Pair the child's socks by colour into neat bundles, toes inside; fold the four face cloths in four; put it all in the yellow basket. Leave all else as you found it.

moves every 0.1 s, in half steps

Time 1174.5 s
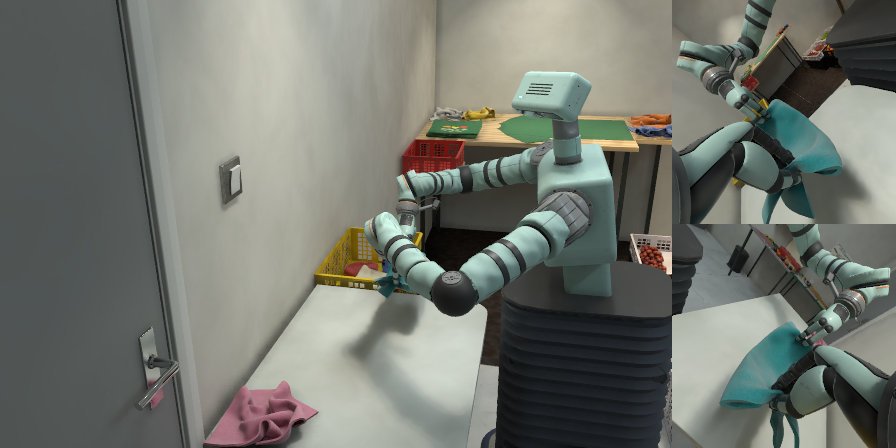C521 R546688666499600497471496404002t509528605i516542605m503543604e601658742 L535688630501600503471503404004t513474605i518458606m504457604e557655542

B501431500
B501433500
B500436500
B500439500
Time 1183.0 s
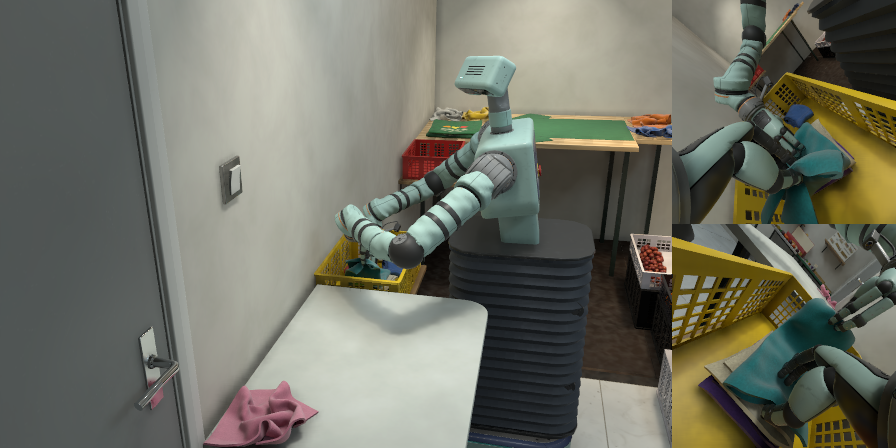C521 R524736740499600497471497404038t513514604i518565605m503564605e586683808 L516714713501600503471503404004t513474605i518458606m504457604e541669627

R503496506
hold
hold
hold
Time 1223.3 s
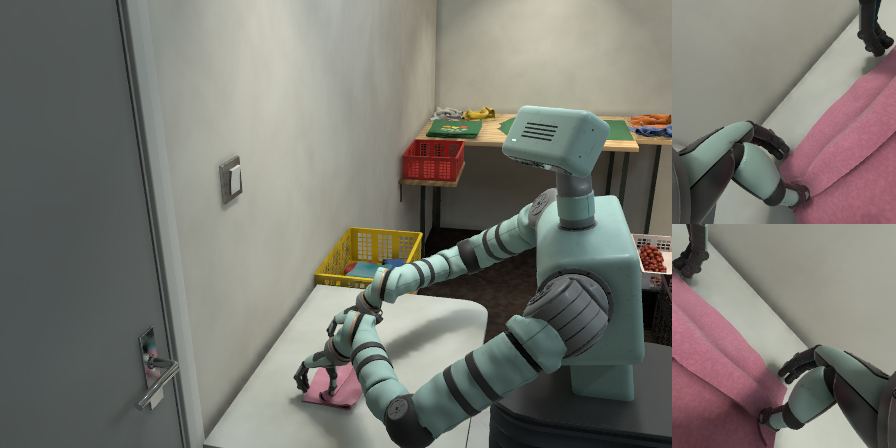C521 R499719598497600501406496534045t513511605i518568605m503568605e583677634 L483719551497600501594504466045t513490604i517432606m504432605e527679471

Lt500497500
Rt499502500
hold
R494496501t499500500 L494498501
R484496504t500499500 L484496504
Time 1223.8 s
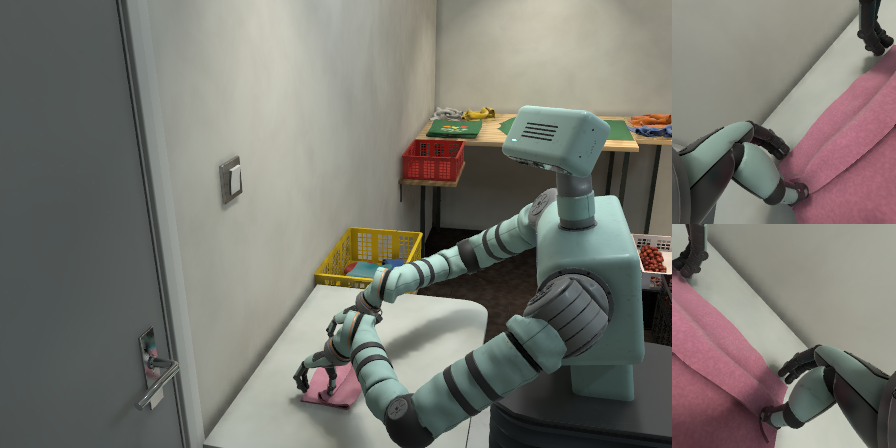C521 R499719598496600501406496534043t512513605i518568605m503568605e583677634 L482719551497600501594504466044t513489604i517432606m504432605e527679471

R477496508 L477494508
R473494509 L473494509
R477490508500500500500 L477490508
R481486506t500499500 L481486506t500501500
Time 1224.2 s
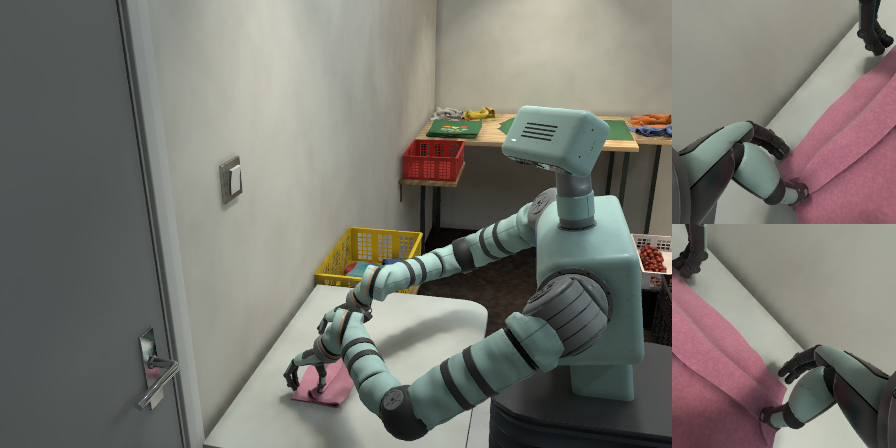C521 R493718600497600501406497534043t512512605i518568605m503568605e580675632 L476718553497600501594503466044t513488604i517432606m504432605e525676474

R488482505 L488482503
R494476503 L494478503
R498470500 L498470500
R500468498 L500466500
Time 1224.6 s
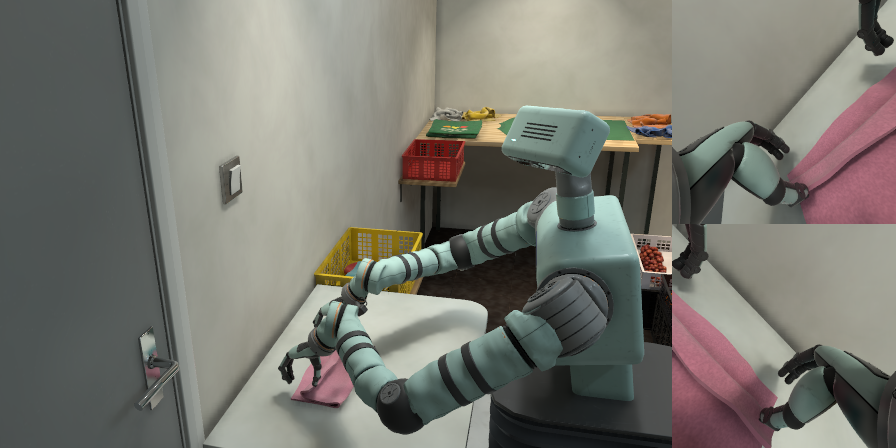C521 R491714601497600501406497534044t512511604i518568605m503568605e578674633 L474714554497600501594504466044t513489604i517432606m504432605e524674475

R500470498 L500470500
R500476500 L500476498
R502486500 L502486498e492488501
Le494490501
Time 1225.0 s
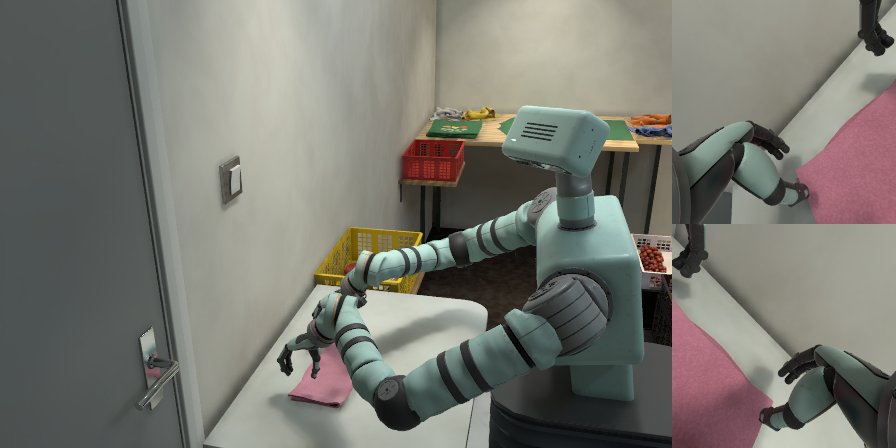C521 R491709601497600501406496534044t512511604i518568605m503568605e577672633 L474709554497600501594504466044t513489604i517432606m504432605e523672475

R502496500
hold
Rt500503500i500497500m500497500 L502496498500502500500t500497500i500503500m500503500
R504494500500494500500i500498500m500499500 L502496496500506500500i500501500m500501500
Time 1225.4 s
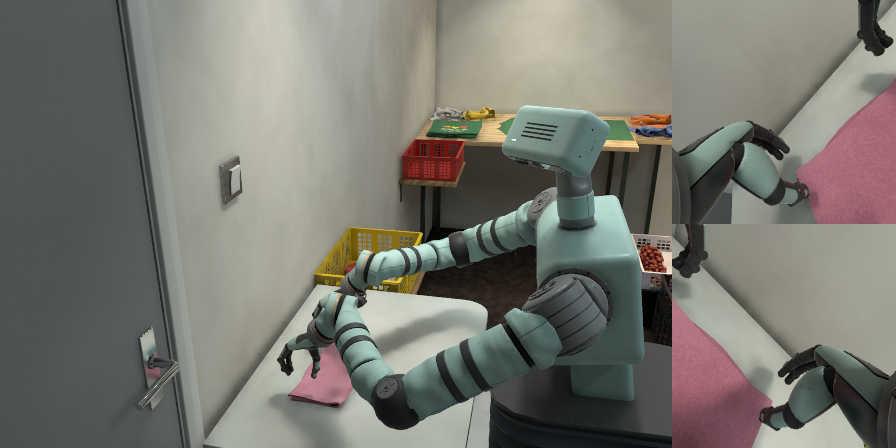C521 R491709601497600501406497533042t512512605i518566605m503566605e577672633 L474709554497600502594504465042t513488604i517433606m504434605e522672475

R506494499500486500500t501510499i500494499m500497499 L503494494500512500500t500491499i500506499m500503499
R508494501500480502500t500501500i500499500m500499500 L505494491500518502500t500499500i500501500m500501500
R509492505500476502500t501507499i500495499m500496499 L507494491500524502500t500493499i500506499m500503500
R509492505500470502500t500498500i500500501m500498500 L507492489502528500500t500501500i500501500m500501500
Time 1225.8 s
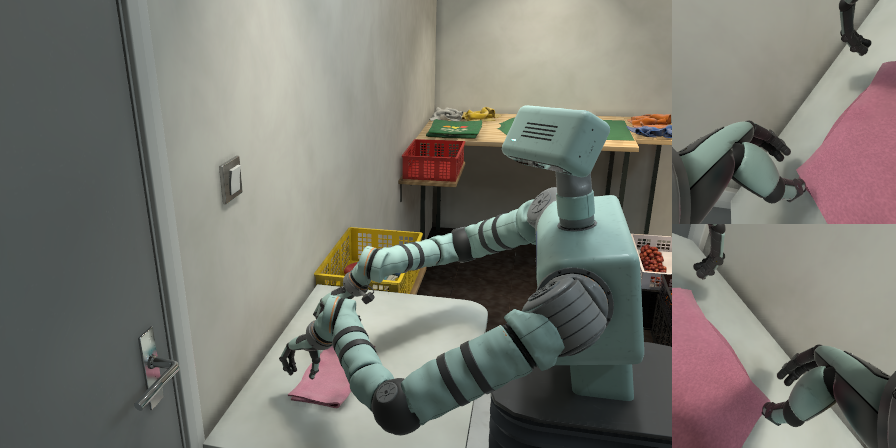C521 R492708602496600501402496517032t513518604i518562605m503563605e580670637 L475708552496600502587505451033t513482604i517438605m504436605e522671471

R511494505500468502500 L507492487502530500500t500495500i500504500m500501500
R513494505500468500500 L505494487502530502500t500503500i500498500
R512496503498466500500 L505496489502530502500
R510496503498466502500 L507496491500532500500t500503500
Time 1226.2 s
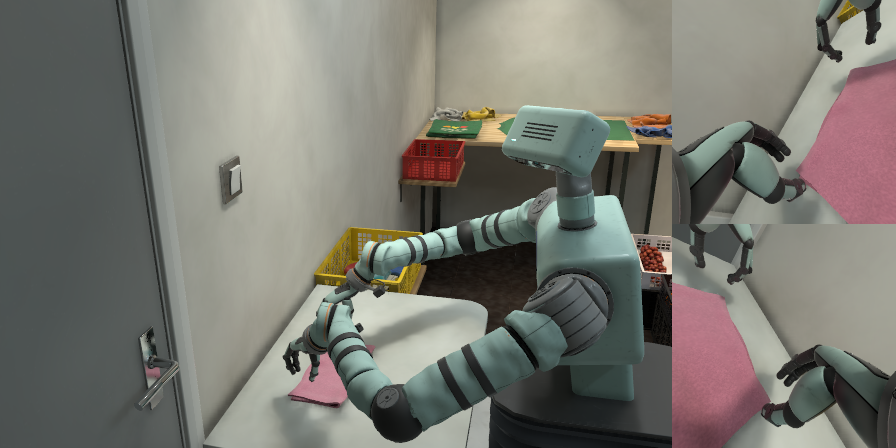C521 R494708602495600499401495491035t513516604i518563606m503563605e584667642 L476708550496600504573506432035t513484604i517437605m504436605e521669464

R508496503500468502500 L507496491500532500500
R508496501500468502500 L507496491502530502500
R510496501500466502500 L507496493502530502500
R510496499500466500500 L507496493502530500500
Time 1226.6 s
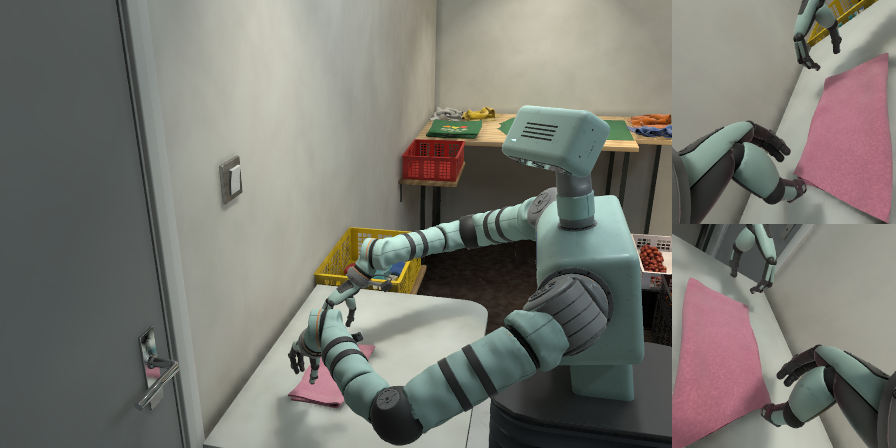C521 R496708603494600498406493466035t513516604i518563606m503563605e586665645 L477707549496600506554507416035t513484604i517437605m504436605e521667460

R510496499498468500500 L508498495502532500500
R510498497498468502500 L508498497502532502500
R508500497498468502500 L508498497504532500500
R508502499498468502500 L508502495504534500500
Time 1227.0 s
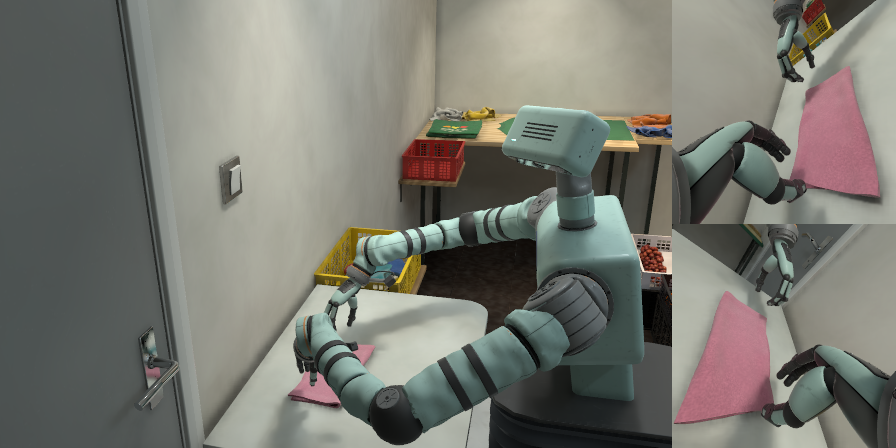C521 R497708603493600495418492444035t513515604i518563606m503563605e587663646 L478708548498600509532509406035t513484604i517437605m504436605e520666458

R510502497498468502500 L508504495502534500500
R510504497498470500500 L510506497502532500500
R508508497498470500500 L510506499504532502500
R508510497498468502500 L508508499504534502500
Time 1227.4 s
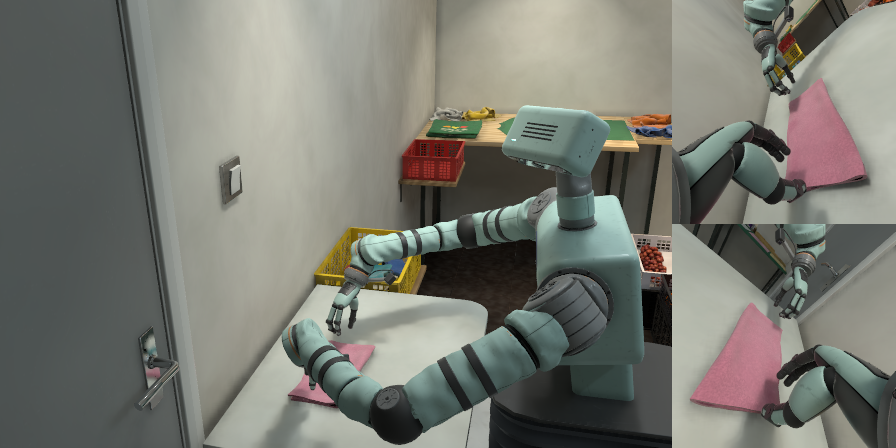C521 R499710602494599492434490426035t513515604i518563606m503563605e586664645 L480710548500599511506511401035t513484604i517437605m504436605e520666460

R510510497498468502500 L508510499502534500500
R510510495498470502500 L508510499502534500500
R508510495498470502500 L508510499502532502500
R508510495498472502500 L508510499502530502500
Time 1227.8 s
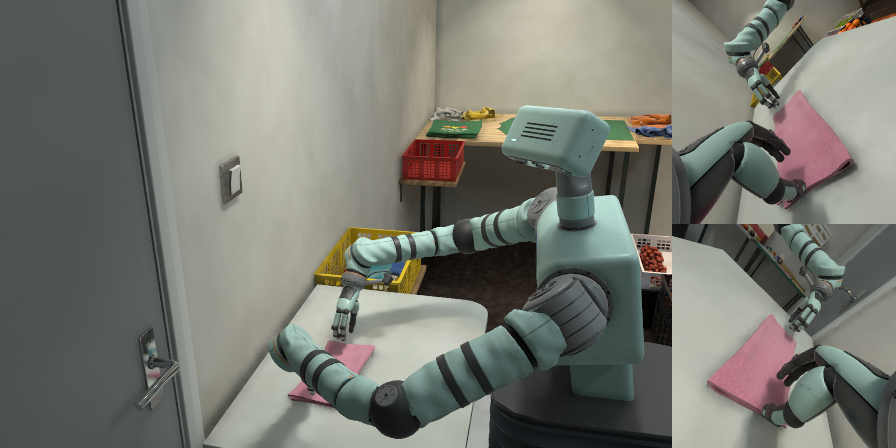C521 R500713601494599489453487412035t513515604i518563606m503563605e583667642 L481713548503599513481513403035t513484604i517437605m504436605e520668465

R506510495498476500500 L508510501502526500500
R506508497498480500500 L506508501502520500500
R506504497500484500500 L506504499502516500500
R504500498500492500500 L506500499
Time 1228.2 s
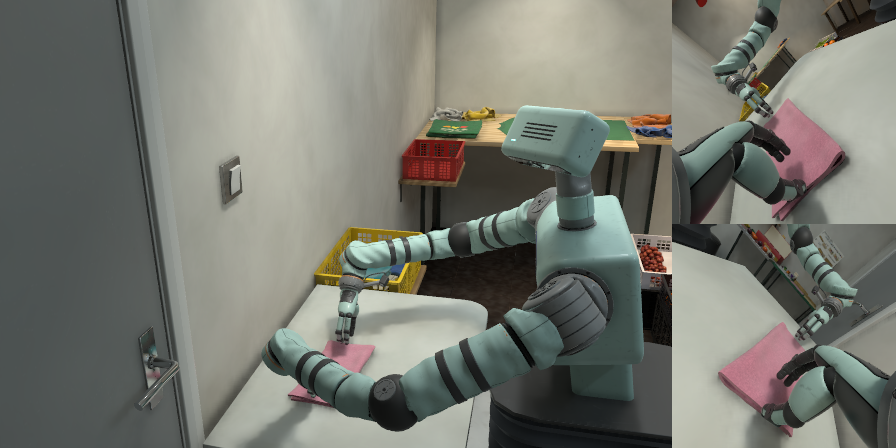C521 R501715601495599487466486407035t513515604i518563606m503563605e581668639 L482715549505599514467515407035t513484604i517437605m504436605e520668470

R502498498
hold
hold
R502502500 L500502498
R502508500 L500508498
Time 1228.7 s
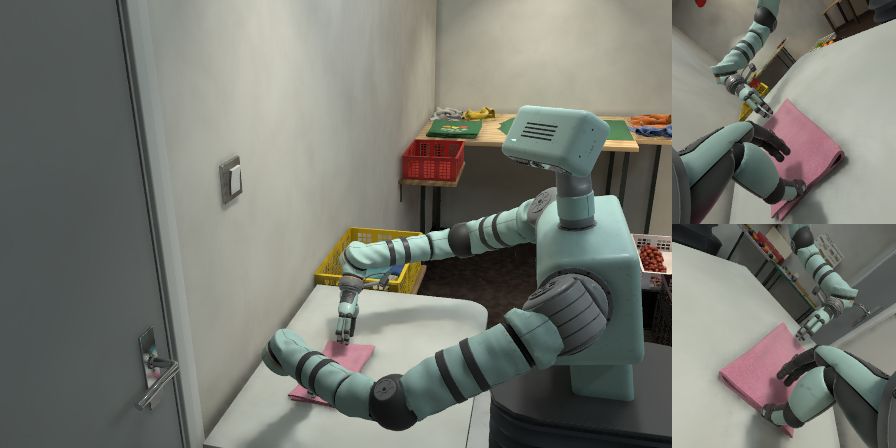C521 R501716601495599487466486407035t513515604i518563606m503563605e580668639 L482716549505599514467515407035t513484604i517437605m504436605e520669470

R502512500 L502514498
R502516500 L502516498
R504516500 L502516500
R504516498 L502516500
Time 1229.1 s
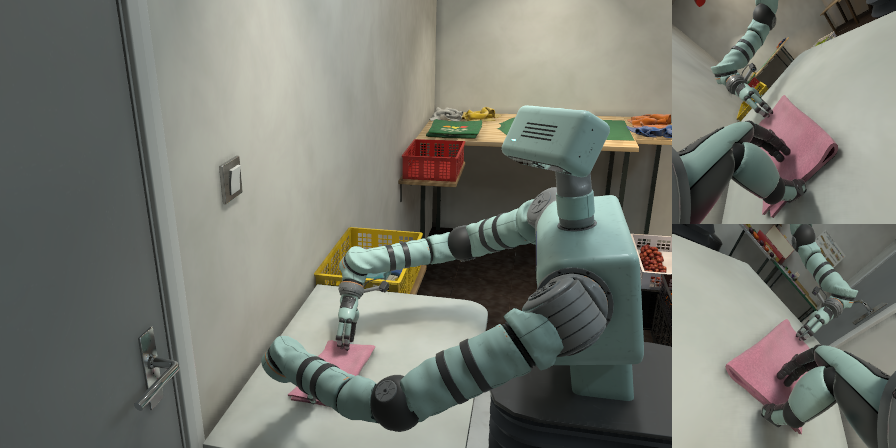C521 R501720601495599487466486407035t513515604i518563606m503563605e580670637 L482720549505599514467515407035t513484604i517437605m504436605e521670472

R502514498 L502512498
R502508500 L500508498
R502506500i500500499 L500506498
R502506500
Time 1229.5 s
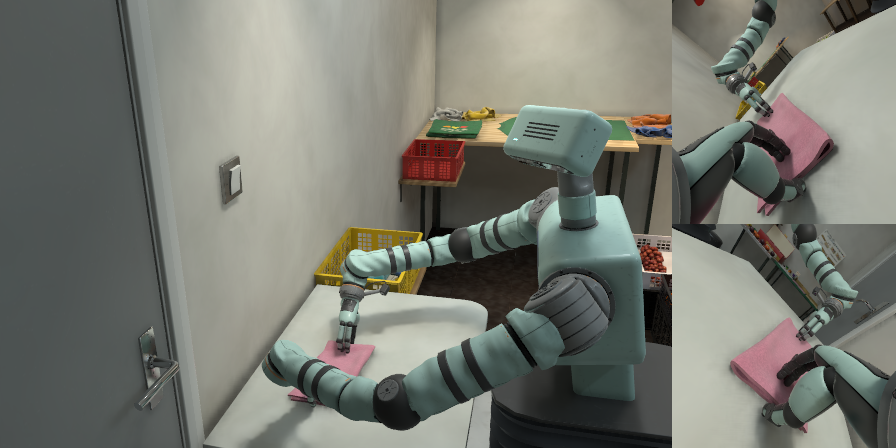C521 R501721601495599487466486407035t512516604i518563606m503563605e580671636 L482721548505599514467515407034t513483604i517436605m504436605e522671473

Rt500499501m500500501 Lt500502501m500501500
hold
Rt500501501i500498500m500498500 Lt499500501i500502500m500502500
R500506496t500504500i500496500m500495500 L502506502500500500500t499497500i500504500m500505500
R499506494m500494500 L502506504
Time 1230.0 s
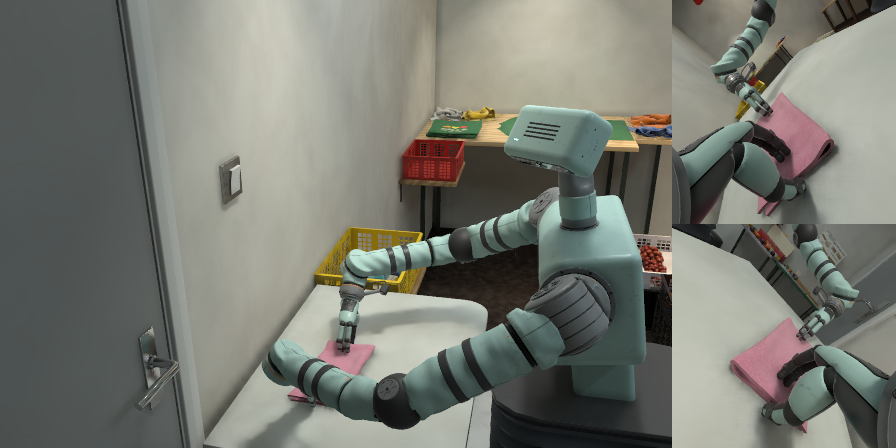C521 R501721601495599487466486407033t513516605i518562605m503561605e580671636 L482721549505599513467514407033t513483604i517438605m504438605e522670474

R499506494t500505500i500496500m500495500 L505506506t499496500i500504500m500505500
R499506492t500505500i500496500m500494499 L505506506i500504500m500505500
R499506492t500505500i500496500m500494499 L505506506t500496500i500504500m500505500
R499506492t500505500i500496500m500494500 L505506506t500496500i500504500m500505500
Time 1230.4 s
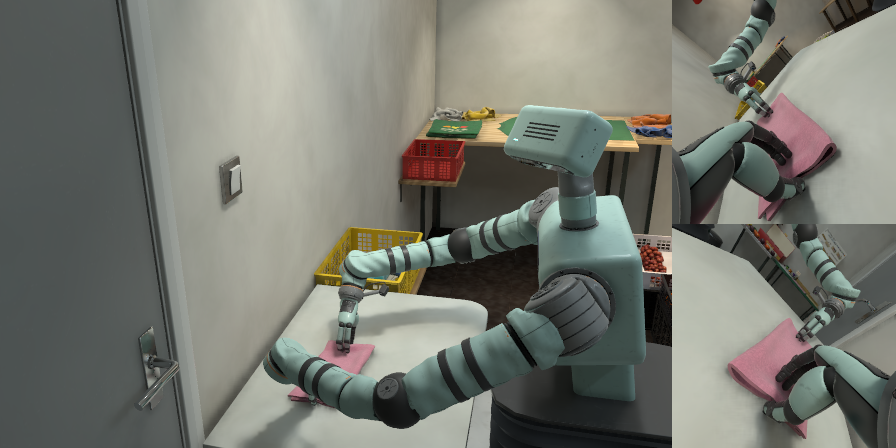C521 R501721599495599487466486407025t513519605i518557605m503556605e579671636 L482721550504599513467514407026t513482604i517442605m504443605e522670474

R499506494t500505500i500496500 L505506506t500496500i500504500m500505500
R499506494t500505500i500496500m500495500 L505506506t500496500i500504500m500505500
R499506494t500505500i500496501m500494500 L505506506t500495500i500504500m500505500
R499506494t500505500i500496501m500494500 L505506506t500495500i500503500m500505500
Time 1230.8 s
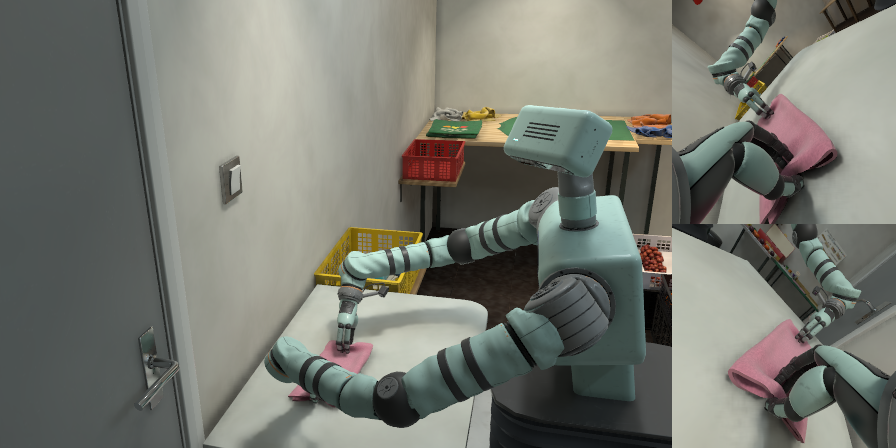C521 R500721598495599487466486407015t513523605i518552605m503551605e579671635 L483721551505599513467514407018t513479604i517448605m504449605e522671475

R499506494t500506500i500495500m500494500 L503506506t500495500i500503501m500505500
R499506494t500506500i500494500m500499500 L502506504t500495500i500503501m500505500
Rt500507500i500495500 Lt500495500i500504500m500505500
Rt500503499i500494500 L502506500t500494500i500505500m500505500
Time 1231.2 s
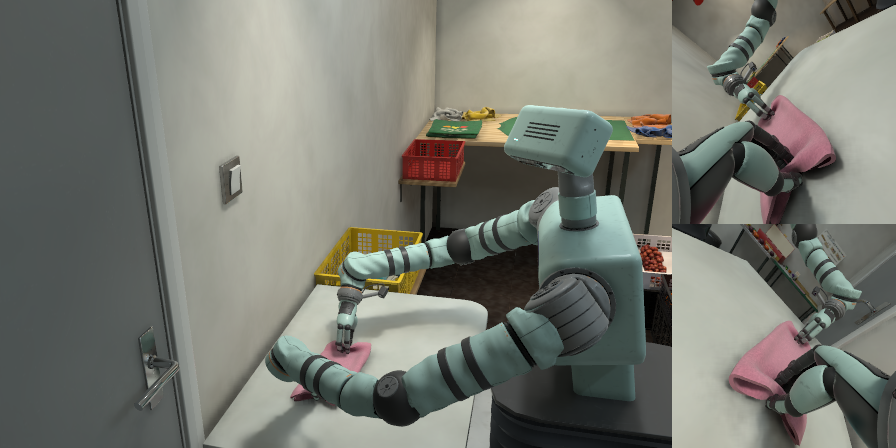C521 R500721597495599486466486407009t512526606i518547606m503547605e578671635 L483721552505599514467515407010t513476605i517452605m504453605e522671476

Rt500506498i500497499m500499500 L502506500t500493500i500505500m500500499
Rt501514496i499492497m500495499 Lt500497499i500506499m500499499
Rt502522493i499488495m501493498 Lt500494499m500501500
Rt503526490i498485493m501493497 Lt501486496i500507497m500505499
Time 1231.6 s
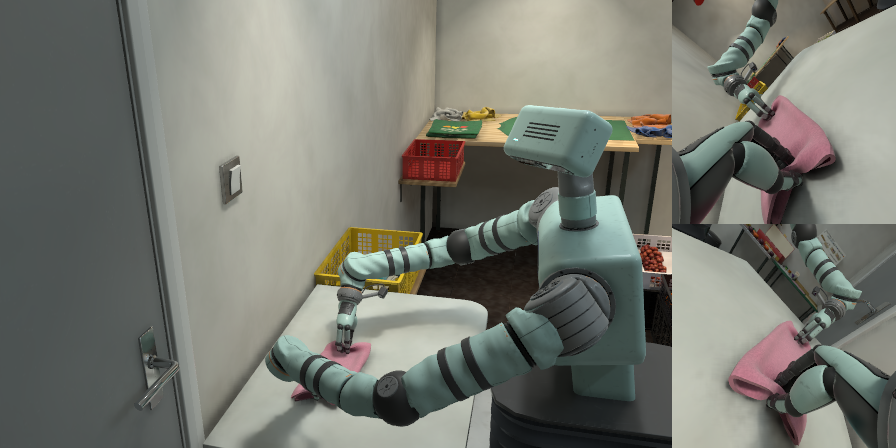C521 R500721597495599486466485407006t512527605i518545606m503546605e578671635 L483721552505599514467515407009t513475606i517454606m503453605e522671476

Lt502479493i499512495m500507498
Lt502474490i499515493m500508496
Ri494488494
hold
R502504500
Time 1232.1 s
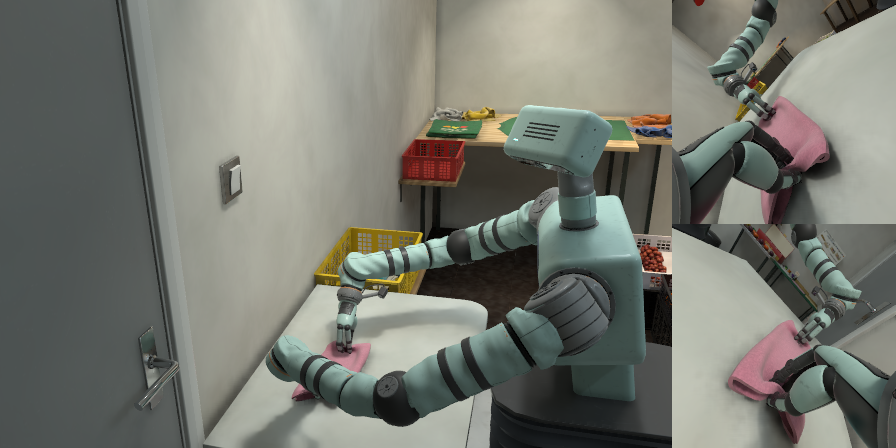C521 R500721597495599486466485407004t513528605i522544605m504546605e578671635 L483721552505599514467515407005t513473605i517455606m503455605e522671476

R502498498502500500500m500493497 L502498500498500500500
R500492496504500500500 L502490502
R499480494 L502482504496500500500t502476491
R499470492502500500500 L505472506
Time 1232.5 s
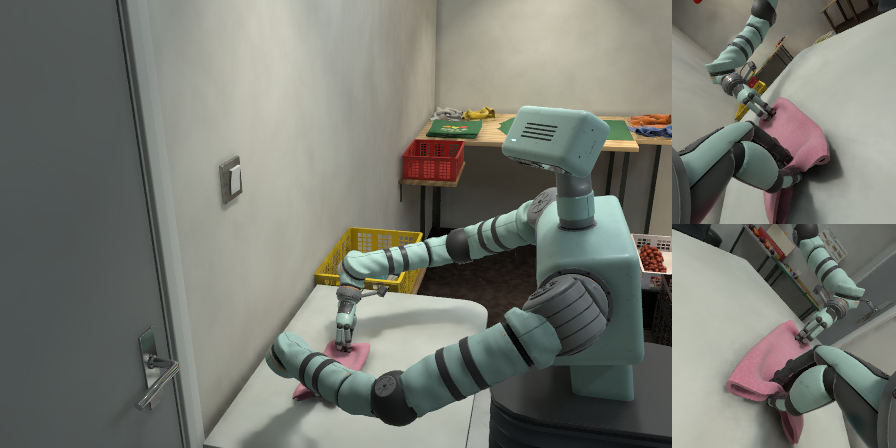C521 R500720597495599488466487407004t513528605i522544605m504546605e578670636 L483720553505599512467513407004t513472605i517455606m503456605e521670475

R499464488504498500500 L509464507496500502500
R499462488504498498500 L509460507
R499464490504500498500e486476505 L507464505498502500500
R499468492e488478505 L505468506496502500500
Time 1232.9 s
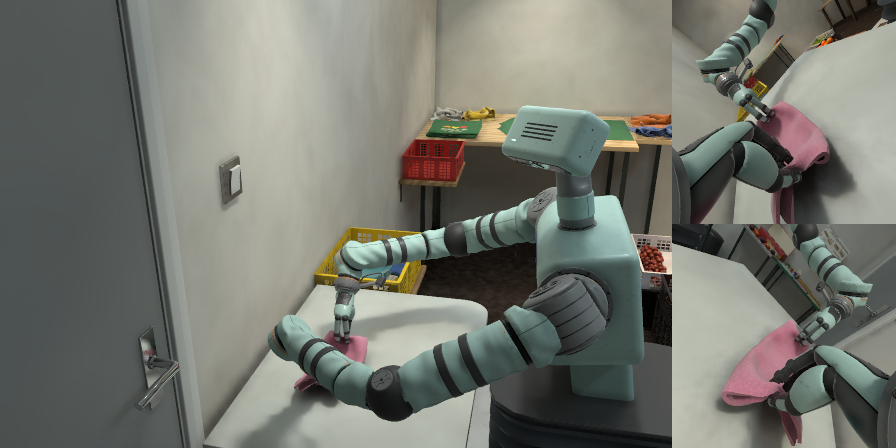C521 R499712595496600491466490406004t513528605i522544605m504546605e576666637 L484712555504599510466511407004t513472605i517455606m503456605e519667474

R499474492502500500500 L505474506
R499480494 L504480504
R502488496 L504488502
hold
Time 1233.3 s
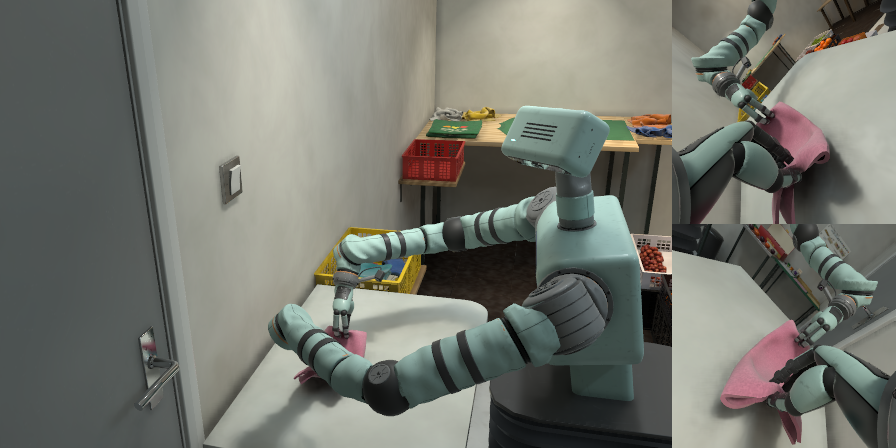C521 R498708593497600492466491406004t513528605i522544605m504546605e576663638 L485708556503600509466509406004t513472605i517455606m503456605e518664475

hold
hold
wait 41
R503486494502500500500 L505486493498498502500
R507474487 L509474489
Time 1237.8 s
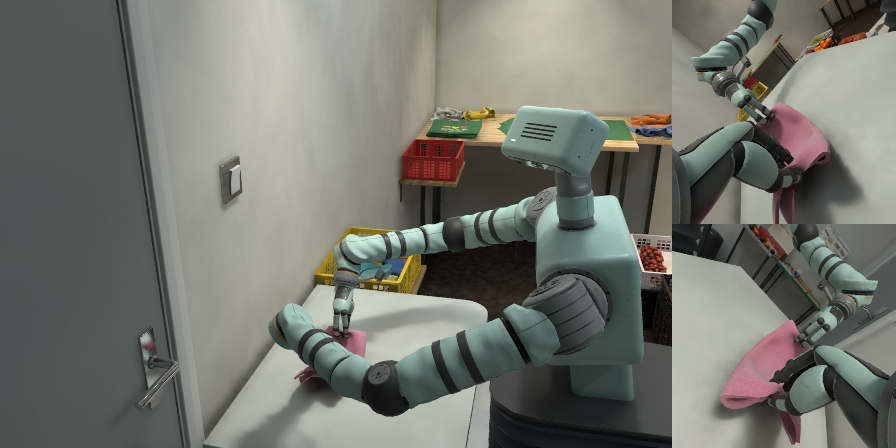C521 R498708593497600492466491406004t513528605i522544605m504546605e576663638 L485707555503600508466508406004t513472605i517455606m503456605e518664474

R510464481502498500500 L512464485498500500500e492480479
R514458476502498498500 L514458478498500500500
R515456472502498498500 L517458474498500500500
R515458466504498500500 L519458470498498500500
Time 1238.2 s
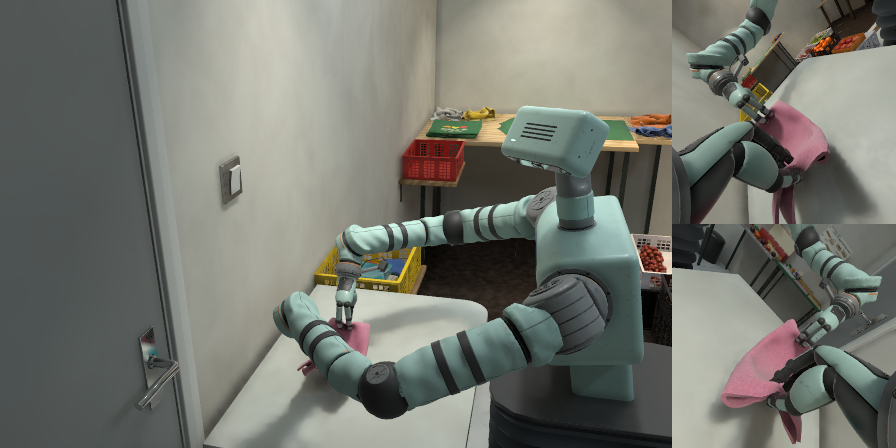C521 R501699588498600494467493406004t513528605i522544605m504546605e575659640 L488699551502600507467507406004t513472605i517455606m503456605e516660467

R516464462 L520464466498498500500
R518470462502498498500 L522472463
R520476460 L522476463498498498500
R519478456500498500500 L522478459
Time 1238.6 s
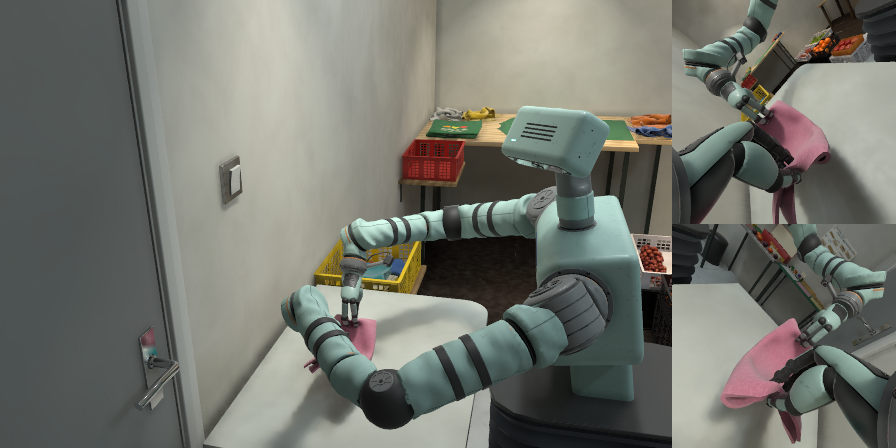C521 R504693580498600496468495405004t513528605i522544605m504546605e573656640 L492693544501600505469506405004t513472605i517455605m503456605e517657457

R519480456500498500500 L521480455498500500500
R521482454 L523482453498498500500
R521484450500498500500 L525484451
R523486447500496500500 L525488449
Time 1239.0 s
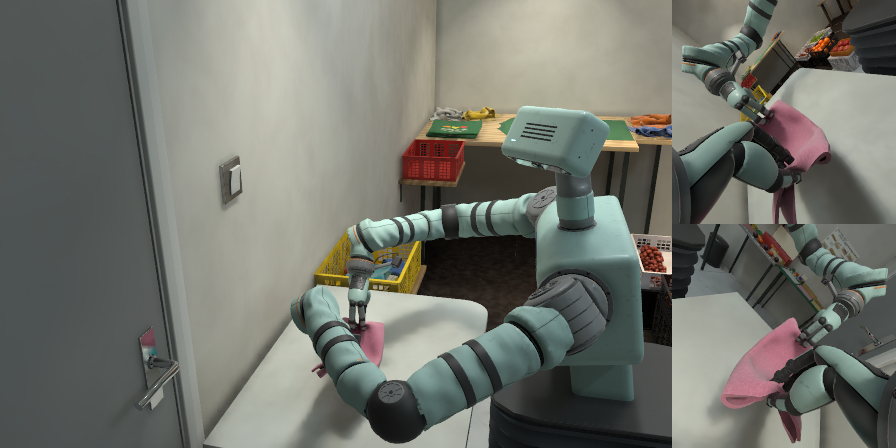C521 R508690569498600496469496405004t513528605i522544605m504546605e571654638 L497689533501600505470505405004t513472605i517455605m503456605e519655445

R523490449 L523490451498498498500
R519492456502498500500 L521492455
R516494462 L518494464
R513496472 L513496472
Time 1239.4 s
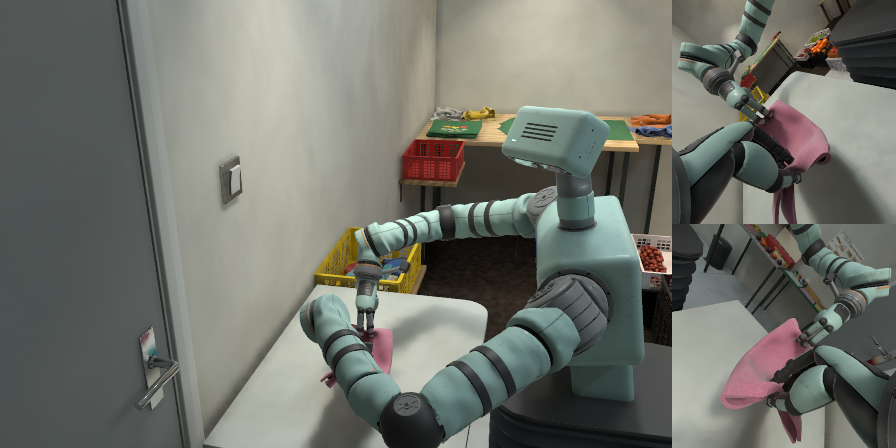C521 R512688559499600497471497404004t513528605i522544605m504546605e567654635 L502688523501600504471504404004t513472605i517455605m503456605e524653436

R508496485 L508498485
hold
hold
hold
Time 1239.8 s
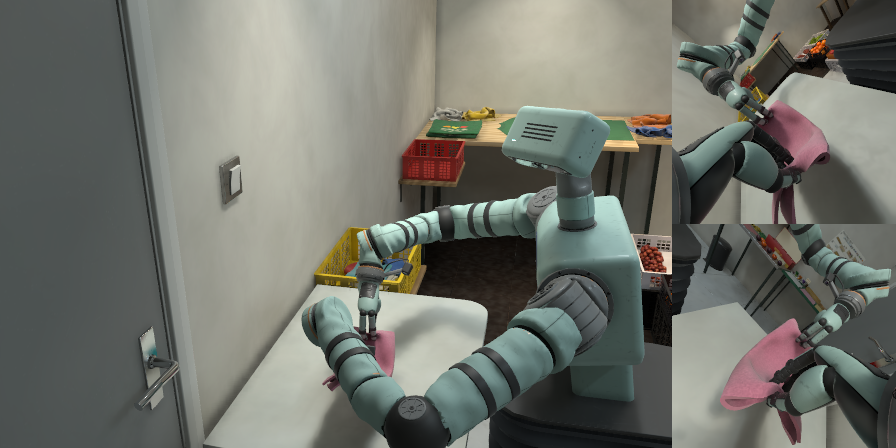C521 R513688557499600497471497404004t513528605i522544605m504546605e567654635 L502688521501600504471504404004t513472605i517455605m503456605e525653434

L502496500
hold
R504496502
hold
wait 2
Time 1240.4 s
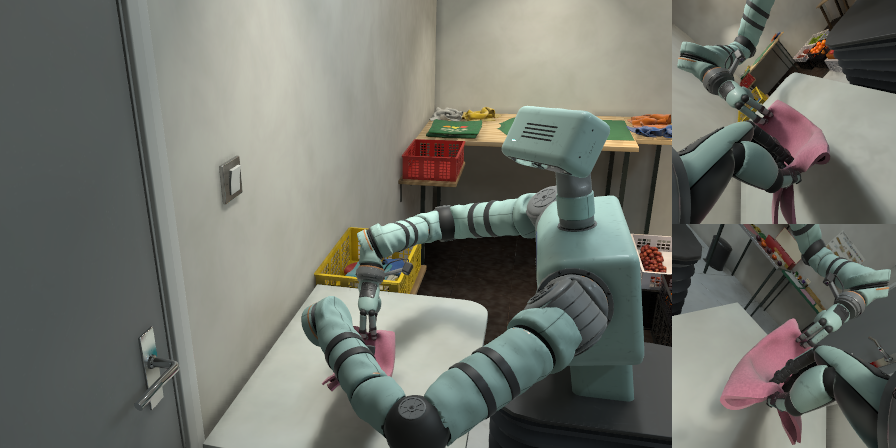C521 R513688557499600497471497404004t513528605i522544605m504546605e567654635 L502688521502600504471504404004t513472605i517455605m503456605e524653434

B500499500
B500495500
B500488500
B500482500
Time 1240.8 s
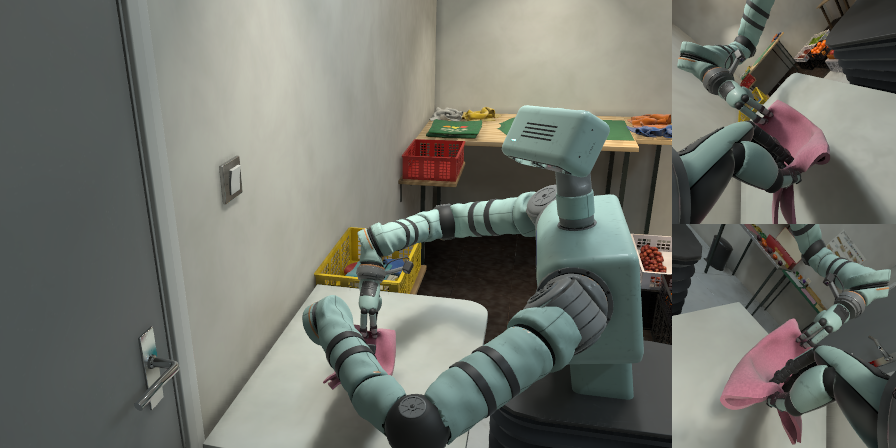C521 R514688560499600497471497404004t513528605i522544605m504546605e568654637 L503688524502600504471504404004t513472605i517455605m503456605e525653436

B500476500
B500470500
B499465500
B499459500
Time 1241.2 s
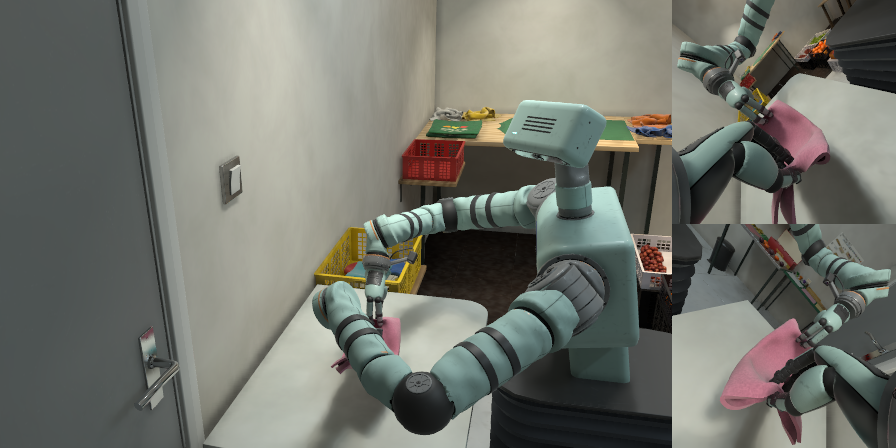C521 R518688574499600497471497404004t513528605i522544605m504546605e572654650 L507688538502600504471504405004t513472605i517455605m503456605e529653449

B500454500
B500450500
B500446500
B500442500
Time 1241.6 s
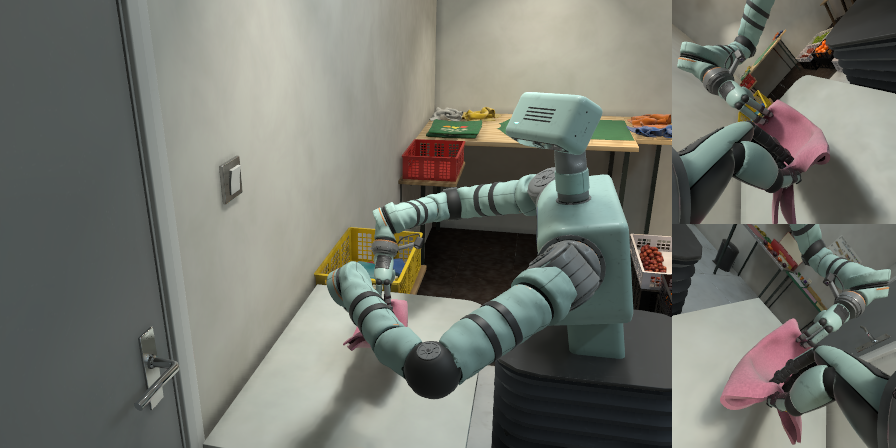C521 R525688596499600497471497404004t513528605i522544605m504546605e578654671 L514688560502600504471504404004t513472605i517455605m503456605e535653470

B499438500
B499435500
B499433500
B500432500
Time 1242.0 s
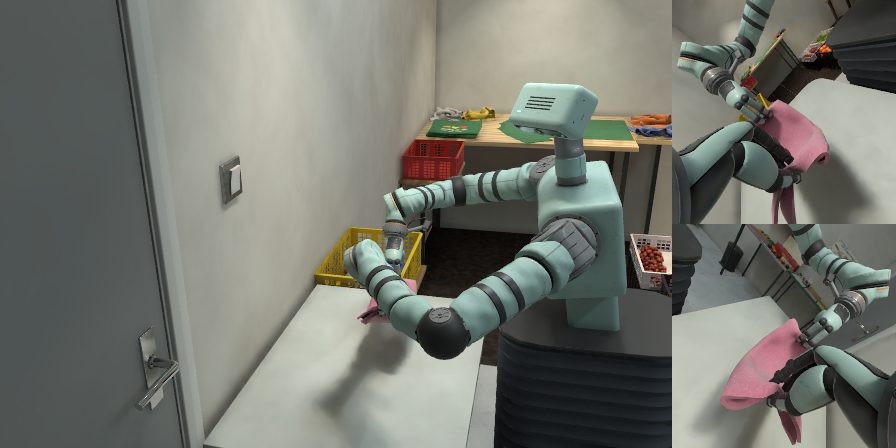C521 R534688625499600497471497404004t513528605i522544605m504546605e586654699 L523688589501600504471504404004t513472605i517455605m503456605e544653497

B500430500
B499429500
B499429500
B499429500
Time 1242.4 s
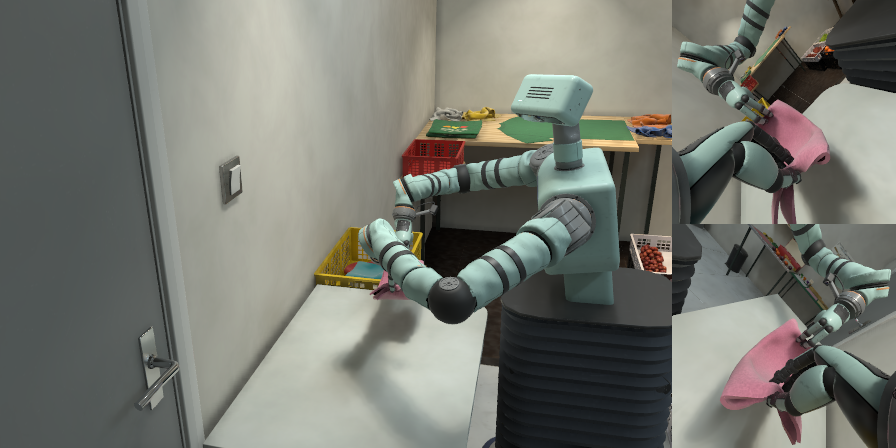C521 R543688655499600497471497404004t513528605i522544605m504546605e595654729 L532688619502600504471504404004t513472605i517455605m503456605e553653528

B499429500
B500431500
B500433500
B499436500
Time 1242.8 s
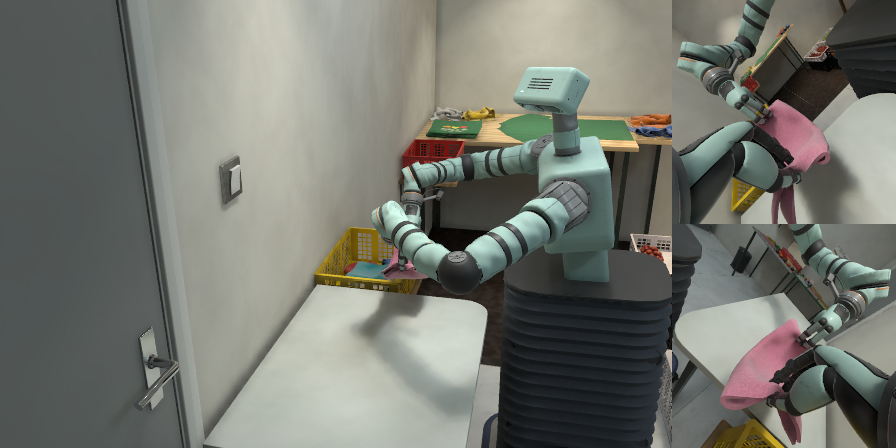C521 R552688685499600497471496404004t513528605i522544605m504546605e604654759 L541688649502600503471504404004t513472605i517455605m503456605e562653557

B499438500
B500441500
B500446500
B500450500
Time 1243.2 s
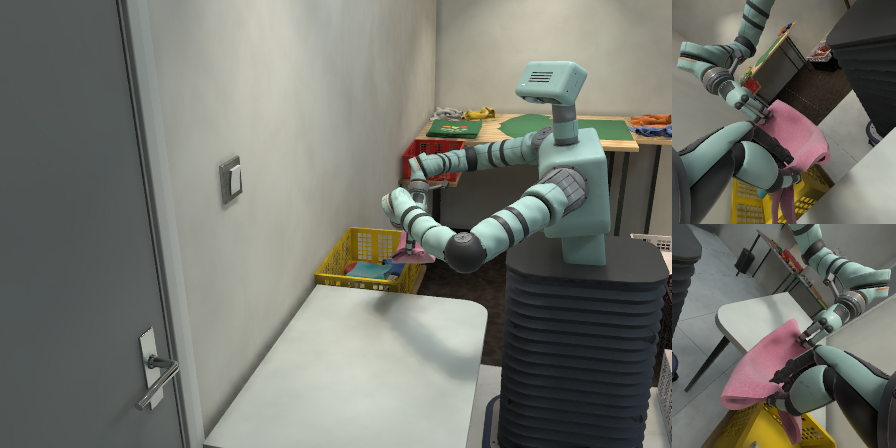C521 R559688709499600497471496404004t513528605i522544605m504546605e612654784 L548688673501600503471504404004t513472605i517455605m503456605e570653583

B500454500
B499459500
B499465500
B500470500
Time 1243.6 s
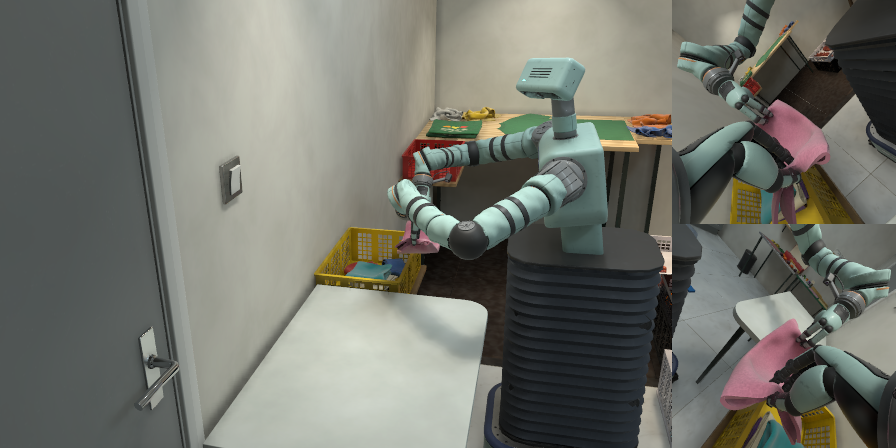C521 R564688726499600497471496404004t513528605i522544605m504546605e617654802 L554688690501600503471504404004t513472605i517455605m503456605e575653600

B500475500
B500482500
B500488500
B500494500
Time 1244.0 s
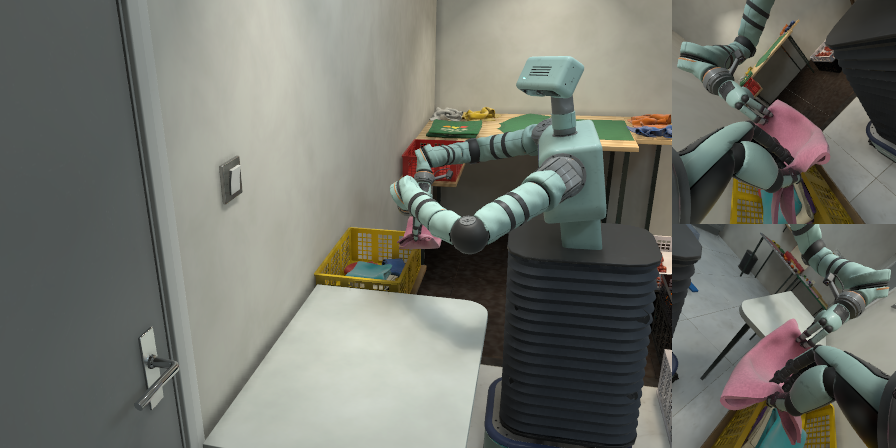C521 R566688733499600497471496404004t513528605i522544605m504546605e620654810 L555688697501600503471504404004t513472605i517455605m503456605e577653609

B504498500
B514500500
B527499500
B538498500
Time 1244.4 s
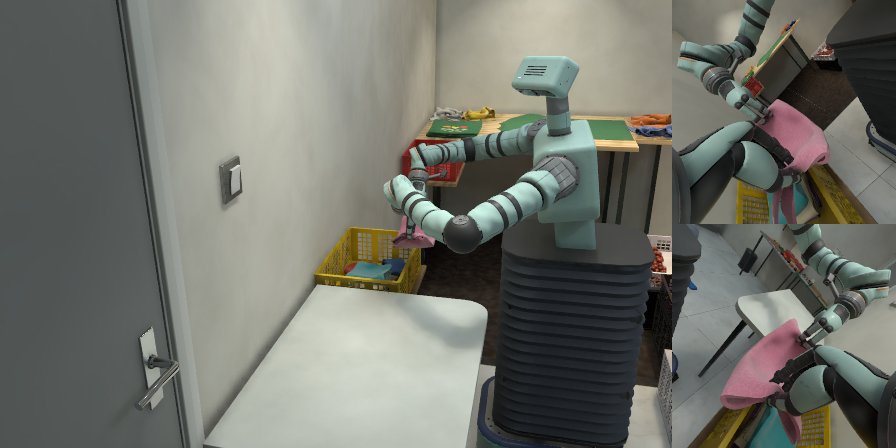C521 R559688735498600497471497404004t513528605i522544605m504546605e614654812 L548688699501600504471504404004t513472605i517455605m503456605e572653612

B547497500
B552496499
B552496499
B549497500
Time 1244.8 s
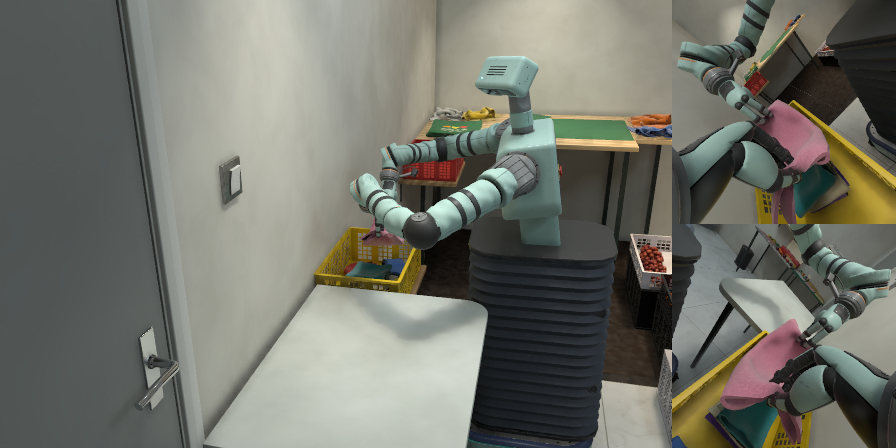C521 R536689744499600497471497404004t513528605i522544605m504546605e594654820 L525689708502600504470504405004t513472605i517455605m503456605e551653619

B542498500
B532498500
B520499500
hold
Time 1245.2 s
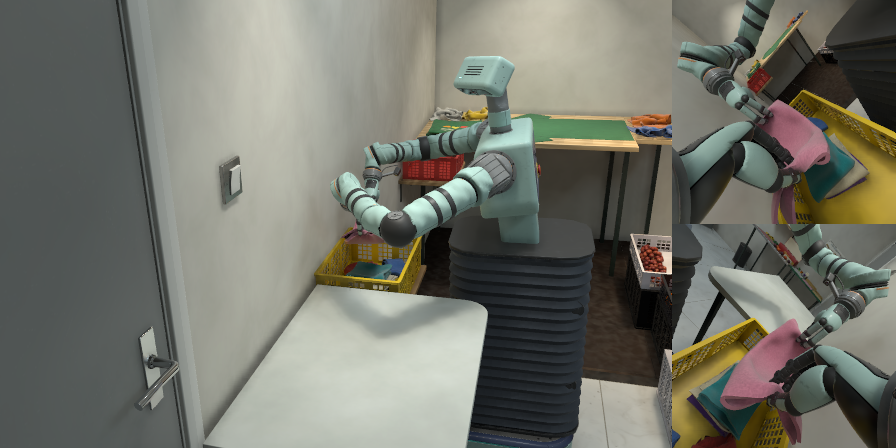C521 R525689748499600497471497404004t513528605i522544605m504546605e580654825 L514689712502600504471504405004t513472605i517455605m503456605e537652624

hold
B500500500
hold
hold
